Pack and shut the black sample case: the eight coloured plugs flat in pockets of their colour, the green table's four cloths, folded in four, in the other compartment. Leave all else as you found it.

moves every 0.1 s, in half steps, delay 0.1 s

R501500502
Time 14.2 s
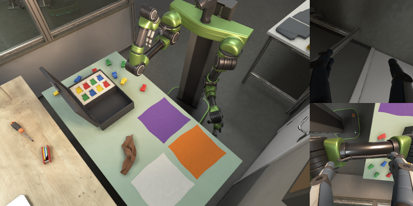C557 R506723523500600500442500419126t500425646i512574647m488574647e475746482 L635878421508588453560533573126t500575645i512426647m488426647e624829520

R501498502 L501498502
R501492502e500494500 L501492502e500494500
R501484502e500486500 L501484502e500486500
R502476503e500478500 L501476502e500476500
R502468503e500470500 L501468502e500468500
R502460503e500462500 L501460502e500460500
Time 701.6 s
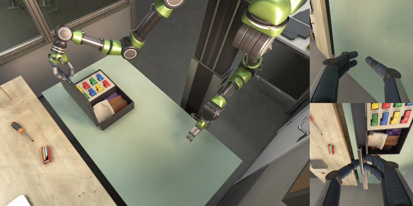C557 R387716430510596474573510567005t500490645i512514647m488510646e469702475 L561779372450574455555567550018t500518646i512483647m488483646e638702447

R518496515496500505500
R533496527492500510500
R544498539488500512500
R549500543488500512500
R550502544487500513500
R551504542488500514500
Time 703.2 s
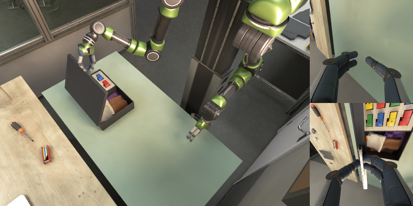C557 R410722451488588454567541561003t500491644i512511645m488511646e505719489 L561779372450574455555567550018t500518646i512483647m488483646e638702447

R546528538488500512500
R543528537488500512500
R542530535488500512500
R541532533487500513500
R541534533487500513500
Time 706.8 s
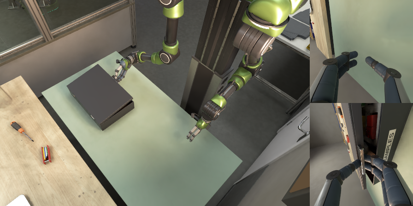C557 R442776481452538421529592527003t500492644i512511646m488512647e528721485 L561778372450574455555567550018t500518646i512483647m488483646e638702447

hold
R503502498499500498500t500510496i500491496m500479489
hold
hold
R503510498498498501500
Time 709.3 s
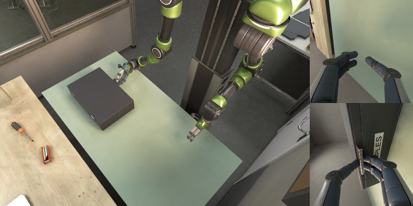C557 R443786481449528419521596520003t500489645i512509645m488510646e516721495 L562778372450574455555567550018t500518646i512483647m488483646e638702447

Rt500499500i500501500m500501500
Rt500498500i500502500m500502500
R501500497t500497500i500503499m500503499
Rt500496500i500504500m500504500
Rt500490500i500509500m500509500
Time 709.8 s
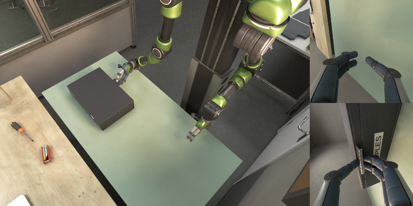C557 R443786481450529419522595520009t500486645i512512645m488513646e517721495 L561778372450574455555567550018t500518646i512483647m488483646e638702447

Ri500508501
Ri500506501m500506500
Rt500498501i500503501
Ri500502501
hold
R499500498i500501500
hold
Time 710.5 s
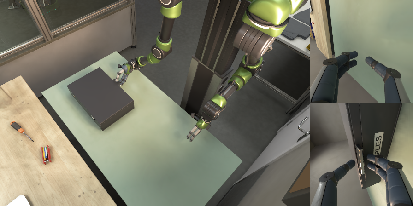C557 R443786481450529419523595520027t500477646i512521647m488522647e517721495 L561778372450574455555567550018t500518646i512483647m488483646e638702447

hold
hold
hold
R507498508501502502500t500499500i500501500m500501500 Lt500508500i500491500m500492500
R515496517503506501500t500496500i500504500m500504500 Lt500517500i500483500m500483500
R525490529503510501500i500504500m500504500 Lt500524500i500476500m500476500
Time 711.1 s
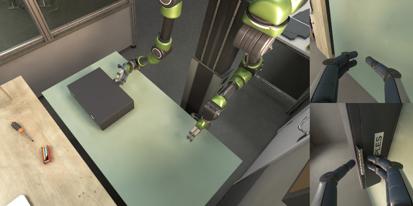C557 R443786481450529419522595520028t500477646i512522647m488522647e517721495 L561778372450574455555567550021t500520646i512482647m488482646e638702447

R530484538505512501500 Lt500526500i500473500m500473500
R530474542508512498500t500492500i500508500m500508500 Lt500527500i500472500m500472500
R526464543512510493500t500496500i500503500m500503500 Lt500527500i500473500m500472500
R521456539513506487500t500490500i500510500m500510500 Lt500525499i500475499m500476500
R515450536513504487500t500497500i500503500m500503500 Lm500484499
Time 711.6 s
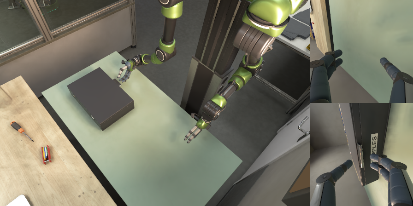C557 R448783489444533424525594523043t500469646i512529647m488529647e524721489 L561778372450574455555567550099t500559646i512443648m488442647e638702447

R513448534513504487500t500490500i500510500m500510500 Lm500492499
R511446533513502487500t500497500i500503500m500503500
R507446535514502485500t500490500i500511500m500511500
R505446535514500485500t500497500i500504500m500504500
R503446536514500485500t500490500i500511500m500511500
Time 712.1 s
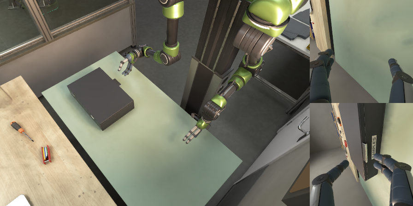C557 R450772496447546429534589531061t500460646i512538647m488538647e530720480 L561778372450574455555567550126t500575645i512426646m488426646e638702447

R502446534514498485500t500496500i500504500m500504500
R502446534514498485500t500489500i500511500m500511500
R498446532512498486500t500495500i500505500m500505500
R498454527511500487500t500489499i500511499m500511499
R496464521508500490500t500483499i500517499m500517499
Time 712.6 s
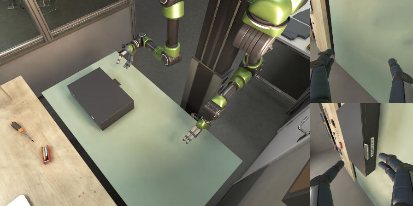C557 R451762503453558434544581540085t500448646i512550647m488550647e531720479 L561778372450574455555567550126t500575645i512426646m488426646e638702447

R497478514t500479500i500521500m500521500
hold
Rt500492500i500508500m500508500
R500498500
hold
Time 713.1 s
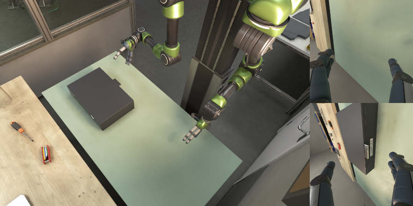C557 R450757506456563436547577543126t500425646i512574647m488574647e530720479 L561778372450574455555567550126t500575645i512426646m488426646e638702447

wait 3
L502502499
hold
hold
L501500497
hold
hold
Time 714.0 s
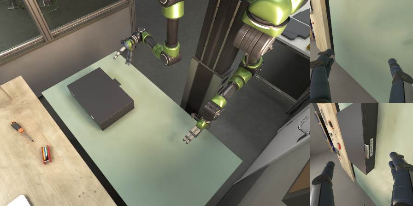C557 R450757506456563436547577543126t500425646i512574647m488574647e530720479 L562779372450574455555567550126t500575645i512426646m488426646e638702448

hold
hold
hold
hold
hold
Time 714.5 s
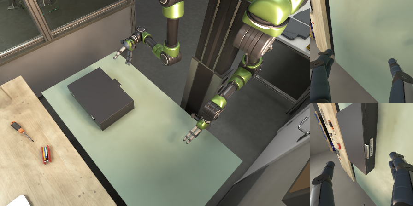C557 R450757506456563436547577543126t500425646i512574647m488574647e530720479 L562779372450574455555567550126t500575645i512426646m488426646e637703448

hold
hold
hold
hold
hold
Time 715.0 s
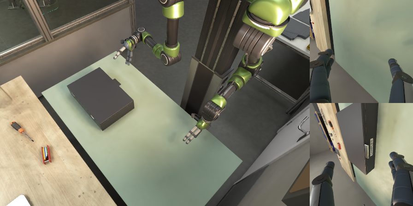C557 R450757506456563436547577543126t500425646i512574647m488574647e530720479 L562779372450574455555567550126t500575645i512426646m488426646e637703448

done
